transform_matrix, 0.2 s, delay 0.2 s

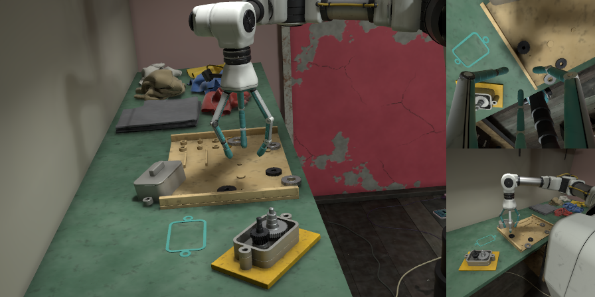R 511 -65 136, -1 1 -100, -84 -55 0, 63, tips 0 -38 199, 33 19 199, -33 19 199. Base. Camera 443 1108 608, 9 -93 -37, -99 -7 -8
matrix: 0.548 -0.837 -0.010 0.511 -0.836 -0.548 0.012 -0.065 -0.016 0.002 -1.000 0.136; gripper: 0.063; thumb: 0.000 -0.038 0.199; index: 0.033 0.019 0.199; middle: -0.033 0.019 0.199
base: 0.000 0.000 0.000

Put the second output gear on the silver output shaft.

matrix: 0.386 -0.922 -0.007 0.526 -0.922 -0.386 0.002 -0.182 -0.005 0.006 -1.000 0.120
